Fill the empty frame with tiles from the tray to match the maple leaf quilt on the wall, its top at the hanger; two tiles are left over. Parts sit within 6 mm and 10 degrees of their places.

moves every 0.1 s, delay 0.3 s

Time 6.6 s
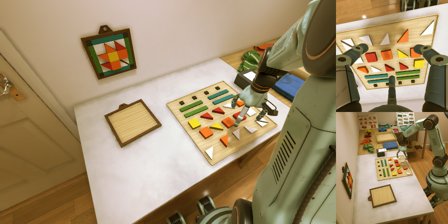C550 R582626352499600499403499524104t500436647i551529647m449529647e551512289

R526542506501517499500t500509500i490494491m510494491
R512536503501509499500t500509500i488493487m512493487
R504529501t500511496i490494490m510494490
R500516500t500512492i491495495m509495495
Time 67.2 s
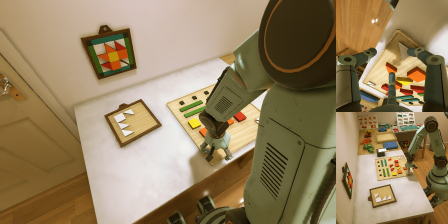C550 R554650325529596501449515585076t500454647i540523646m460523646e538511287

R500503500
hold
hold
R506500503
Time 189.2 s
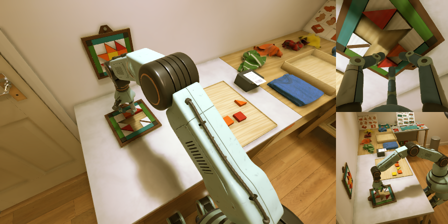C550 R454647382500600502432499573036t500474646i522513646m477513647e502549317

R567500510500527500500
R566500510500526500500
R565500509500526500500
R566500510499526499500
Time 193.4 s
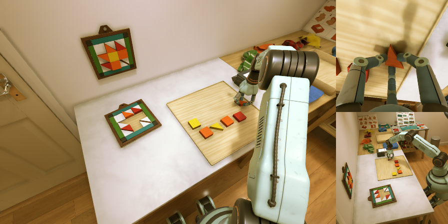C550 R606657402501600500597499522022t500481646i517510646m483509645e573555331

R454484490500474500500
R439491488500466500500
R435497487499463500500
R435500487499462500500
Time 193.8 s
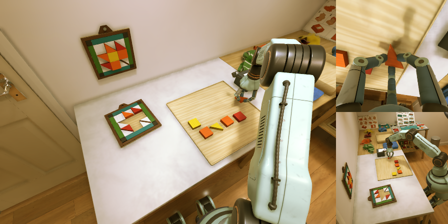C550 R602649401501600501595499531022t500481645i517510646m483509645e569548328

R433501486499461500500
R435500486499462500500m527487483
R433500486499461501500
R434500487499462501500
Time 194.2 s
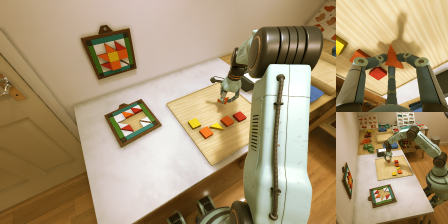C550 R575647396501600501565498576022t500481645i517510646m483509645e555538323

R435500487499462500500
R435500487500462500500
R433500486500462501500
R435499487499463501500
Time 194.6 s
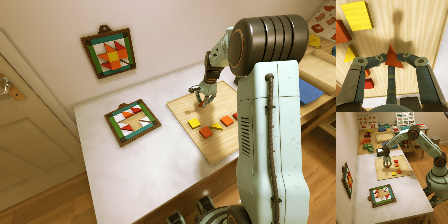C550 R546647390501600500512499599022t500481645i517510646m484509645e542533319

R435500487499462500500
R433501487499461500500
R434500487500462501500
R434500486500461501500
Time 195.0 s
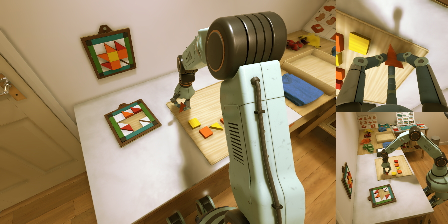C550 R518646385501600501457500590022t500481645i517510646m484509645e530531316

R435500486499462501500
R434500487499462500500
R433500487500462500500
R435500487500462501500
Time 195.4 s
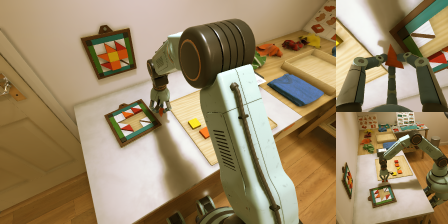C550 R489647379501600501414501551022t500481645i517510646m484509645e518534314

R439502487500464501500
R453508490500473501500
R470513494500483501500
R486510498500491501500
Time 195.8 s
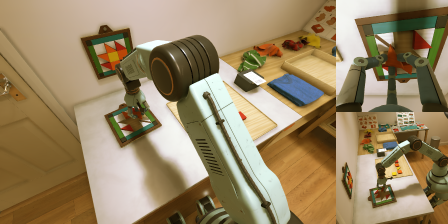C550 R460647374501600500400501496022t500481645i517510646m484509645e505541313

R496504499
hold
hold
R501501501499500501500t500519490i473483481m527488483
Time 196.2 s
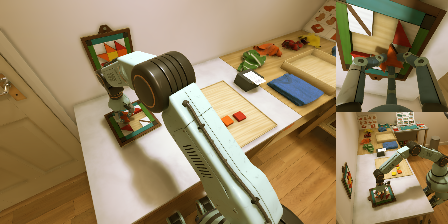C550 R446651371501600500406501467022t500481645i517510646m484509645e497548313

R501504502
R501510502499500501500
R500514500
R498510499
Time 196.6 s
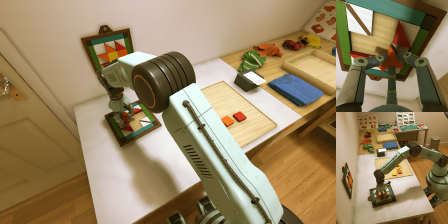C550 R446651371500600500406500467022t500481645i517510646m484509645e497548313

R496503498
R496500498
R496500498
R497500500
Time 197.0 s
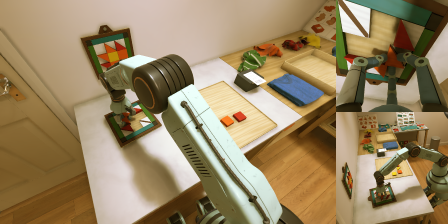C550 R445655371499600499406499467022t500481645i517510646m484509645e497550314

R498499502
hold
hold
hold
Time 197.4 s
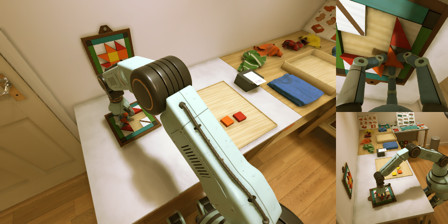C550 R444655370499600499406499467022t500481645i517510646m484509645e496551314

Rt500510496i485491492m515494493
Rt500501500i499500500m501500500
Rt500498500i502501500m498501500
Rt500496500i502502500m497502500
hold
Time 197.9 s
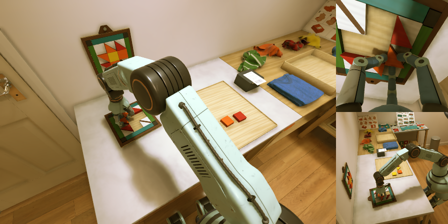C550 R444655371499600499406499467023t500481646i518510646m484510646e496551314

hold
Ri502500500m498501500
Rt500499500i502501500m498501500
Rt500498500m498501500
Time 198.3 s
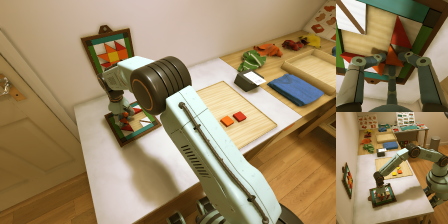C550 R444655371499600499406499467030t500477646i520512646m481511646e496551314

Rt500498501m498501501
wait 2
R503487499t500490500i509505500m491505500
R509475498500499499500
R531477495501498498500
R553489492502497496500
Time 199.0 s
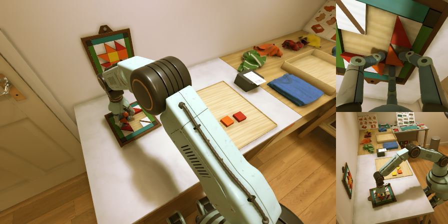C550 R444655371499600499406499467036t500474647i522513646m478513647e496551314

R565496491503496496500
R566499490502496496500
R567500489502497495500
R568500489502497494500
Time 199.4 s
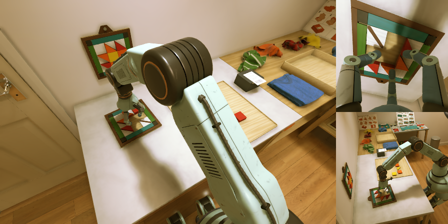C550 R460647368502600501407503464055t500464647i531518646m470518647e503540311

R569500490502496494500
R568500490502496495500
R567500490502496495500
R568500490502496494500
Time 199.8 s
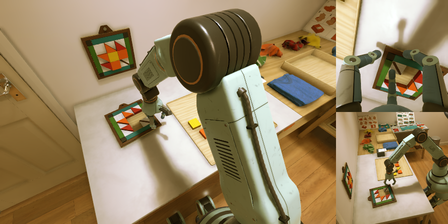C550 R489647364508600505409510459055t500464647i531518646m469518647e516527305

R567501490502496494500
R569501490502496495500
R567500490502497495500
R564502490502497494500
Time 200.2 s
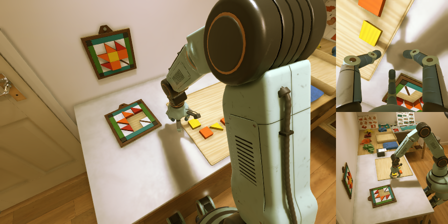C550 R518647359514599509413517454055t500464647i531518646m469518647e527520300

R546510493502498495500
R528516497501499497500
R513512499
R504505500
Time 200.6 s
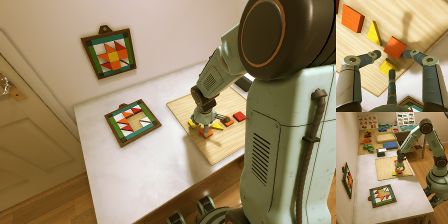C550 R546648354520597513417524450055t500464647i531518646m469518647e536515296

hold
hold
R498502503
R497505504499501500500
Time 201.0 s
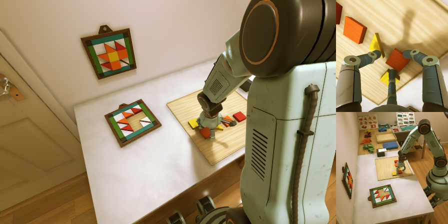C550 R551652354521597513417525450055t500464647i531518646m469518647e538517299

R498505503
R499504501
hold
hold
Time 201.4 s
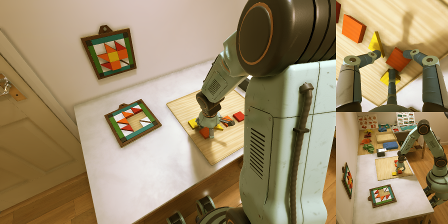C550 R550653355522597512417525450055t500464647i531518646m469518647e538518300

hold
R500501500t500505500i496498500m504497500
R500501499
Rt500505500i496498500
Rt500504500i496498500m504498500
Rt500501500i498499500m502499500
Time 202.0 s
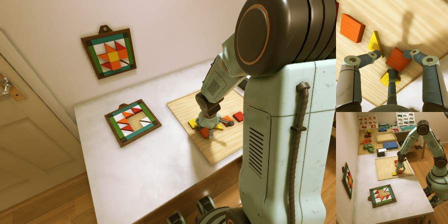C550 R550654355522597512417525450054t500465647i531518646m470518647e538519302

Rt500504499i494496498m507497498
Rt500504498i493496497m507496497
R500499500
R497488501500501501500i493498498m507498498
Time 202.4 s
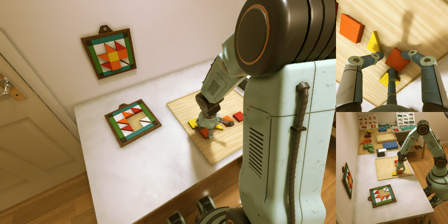C550 R550654354522597512417525450045t500471647i528516647m472515647e538519301

R490477503500505501500
R471480508500514502500
R451489513500524503500
R440497516499530504500
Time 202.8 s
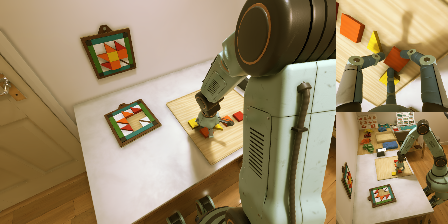C550 R550652355521597512417525451041t500475645i528513646m472513646e538518300

R438499517499531504500
R438500517499531503500
R438500517499531502500
R437501517499532502500
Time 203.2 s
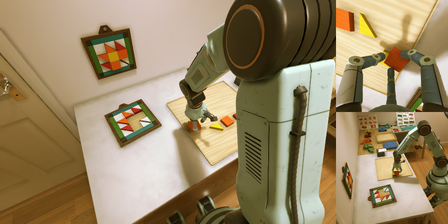C550 R532646359521598506405522479041t500475645i528513646m472513646e532519300

R439501517499531501500
R438501517498531500500
R438501517498531499500
R440501517499530498500
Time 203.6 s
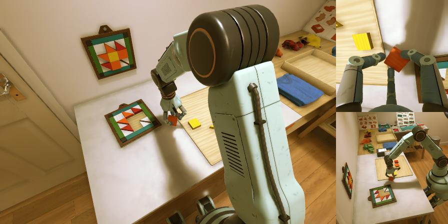C550 R505646367519598495405519524041t500475645i528513646m472513646e521528309

R443502516499529498500
R455503512499523499500
R469505509499516499500
R484503505
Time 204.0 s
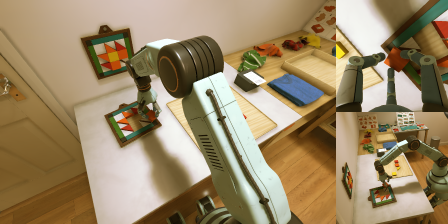C550 R478646374517597485426523564041t500475645i528513646m472513646e508544318

R495502502500503500500
hold
hold
hold
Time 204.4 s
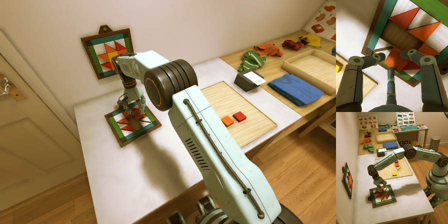C550 R464647378515597479445525580041t500475645i528513646m472513646e501558322

hold
R500502501500500499500
R499504501499500497500
R499507501
R500510501
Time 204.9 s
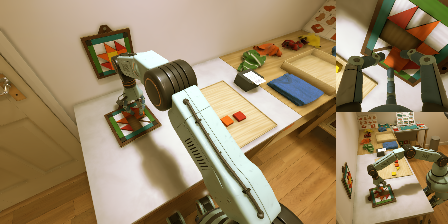C550 R464648378514597479446525580041t500475645i528513646m472513646e501558322

R501511500
R500510500
R501506501
R503502503
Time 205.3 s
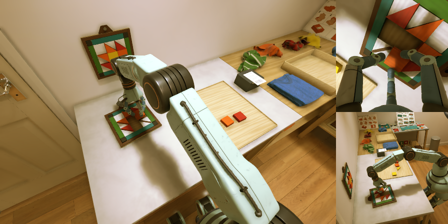C550 R464650378517596479447527580041t500475645i528513646m472513646e500562324

R504500503
R503500503
R502500502
hold
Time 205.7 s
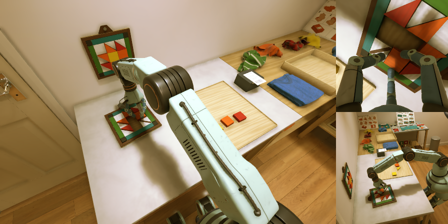C550 R464653379517596479447527580041t500475645i528513646m472513646e500563324

hold
R501500499
R501500498t500498501i495500499m505500499
Rt500494502i498502500m501502500
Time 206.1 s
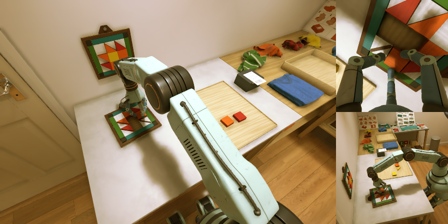C550 R465653379517596479447527580041t500475645i528513646m473513646e500563325

Rt500492502i501503500m499504500
Ri501503500m498504500
Ri502503500m498503500
R501498500501501500500t500496500i503503500m497502500
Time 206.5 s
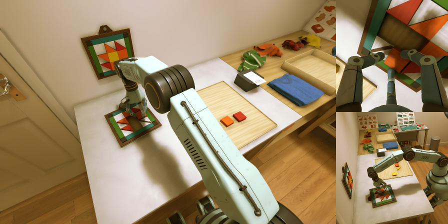C550 R465653379517596479447527580044t500471646i528514646m472514646e500562324

R507488499501503500500
R517479498501507500500
R537484497503515501500
R557493496504523501500
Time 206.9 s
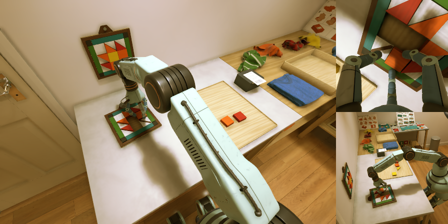C550 R466652379517596479448527581053t500465647i530518646m470517646e500562324

R568498495504528501500
R568499495503528501500
R567499494503528501500
R568500494502528501500
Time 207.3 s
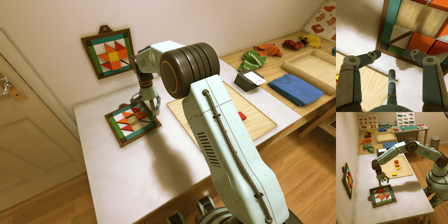C550 R484647377510598480470522593056t500464647i531518646m469518646e510547321

R567500494501528501500
R568500495501528501500
R569500495500528501500
R567500495499528501500
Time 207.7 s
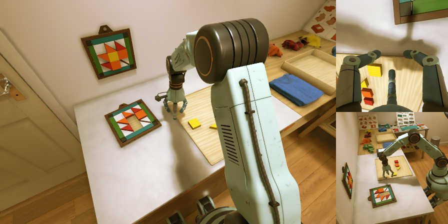C550 R513647375500598482511518598056t500464647i531518646m469518646e527534318

R568500495498528501500
R568500494498528502500
R567500494497527502500
R563502495497525501500
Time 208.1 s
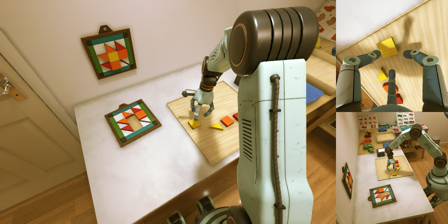C550 R543647372490598484551519584056t500464647i531518646m469518646e542529315

R549509497497520501500
R529515497498512501500
R513511499499505500500
hold
